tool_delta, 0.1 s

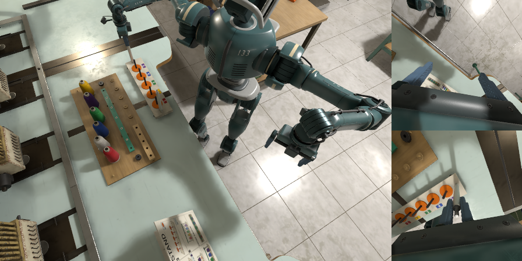R -364 887 1009, 1 100 0, -20 0 98, 17. L 316 683 268, 0 100 0, 84 0 -54, 110. Base. Camera 1068, 2 89 46, 100 -3 0

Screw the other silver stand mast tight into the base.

R502501500500501558483 L500500499 B500500500
